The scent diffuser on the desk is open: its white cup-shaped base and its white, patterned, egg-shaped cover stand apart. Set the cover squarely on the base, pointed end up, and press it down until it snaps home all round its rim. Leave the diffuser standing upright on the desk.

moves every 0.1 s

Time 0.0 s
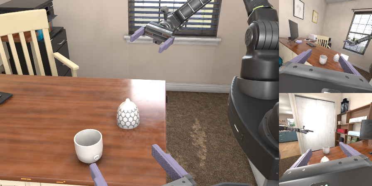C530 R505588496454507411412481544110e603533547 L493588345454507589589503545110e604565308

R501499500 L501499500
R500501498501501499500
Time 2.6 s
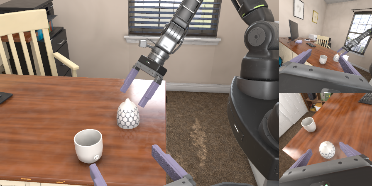C530 R492627462447576463443500582110e579523531 L493588345454507589589503545110e604565308

R501498502
hold
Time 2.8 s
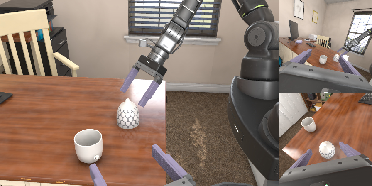C530 R492627462447576463443500582110e579523531 L493588345454507589589503545110e604565308

hold
R501501500
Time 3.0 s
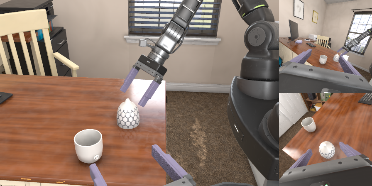C530 R492627462447576463443500582110e579523530 L493588345455507589589503545110e604565308

R499508500
R497517499
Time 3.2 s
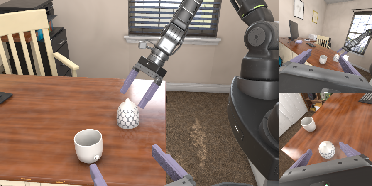C530 R491629462447576463443500582110e578525532 L493588345455507589589503545110e604565308

R495527497
R494533496
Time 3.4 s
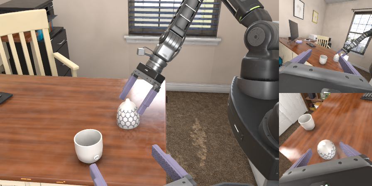C530 R490636461447576463443500582110e573532536 L493588345454507589589503545110e604565308

R494532497
R496528497500500501469
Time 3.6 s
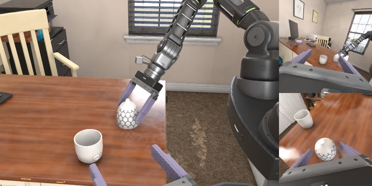C530 R488643460447576463443500582110e569542540 L493588345454507589589503545110e604565308

R497520498
R499511499500500500500
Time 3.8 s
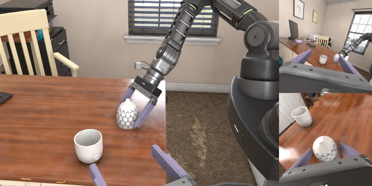C530 R488647459446576463443500582110e566548542 L493588345454507589589503545110e604565308

R500504500
hold
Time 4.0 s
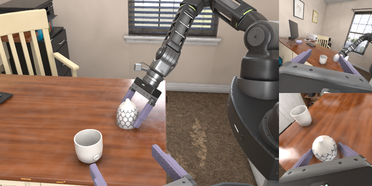C530 R488648459447576463443500582097e566549542 L493588345454507589589503545110e604565308

hold
hold
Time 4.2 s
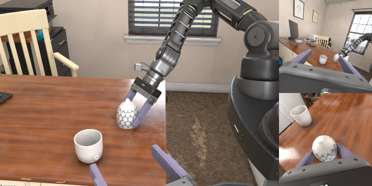C530 R488648459447576463443500582084e566549542 L493588345455507589589503545110e604565308

hold
hold
R501500501500500500494
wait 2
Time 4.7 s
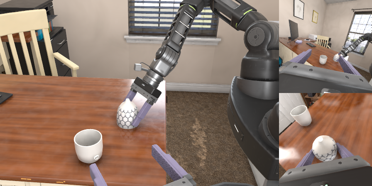C530 R488648459447576463443500582083e566549542 L493588345455507589589503545110e604565308

R501494500
R501487500
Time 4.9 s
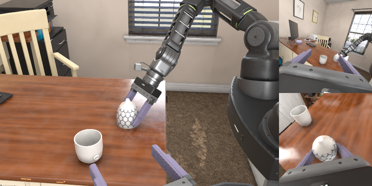C530 R488647459447576463443500582083e566548541 L493588345455507589589503545110e604565308

R500476498e507477493
R498466495
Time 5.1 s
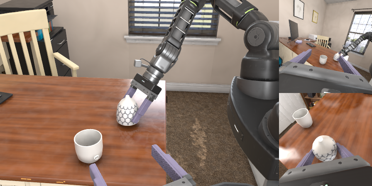C530 R487642459447576463443500582083e567544540 L493588345455507589589503545110e604565308

R494460489500499500500
R489460481
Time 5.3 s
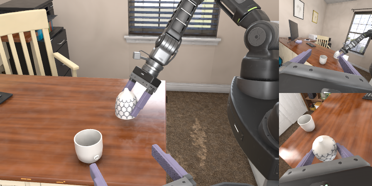C530 R486634457447576463442500582083e569535535 L493588345455507589589503545110e604565308

R483465473500499500500
R481472466
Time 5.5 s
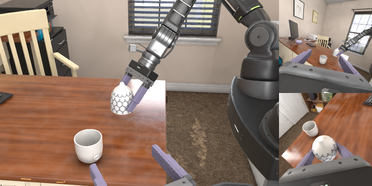C530 R482626451447576462442500581083e568529528 L493588345454507589589503545110e604565308

R479479462499499501500
R477485461499499501500
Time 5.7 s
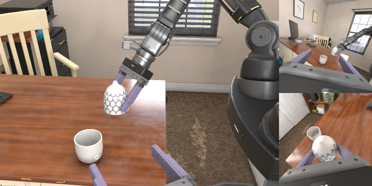C530 R479622444447576462441500581083e563530524 L493588345454507589589503545110e604565308

R476490461e469517481
R476494460e469519478
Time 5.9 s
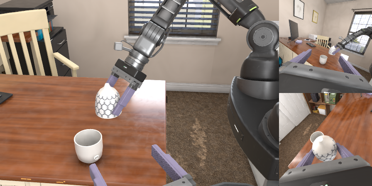C530 R472619433448576461441500580083e556533520 L493588345454507589589503545110e604565308

R476499460500499501500
R477503462
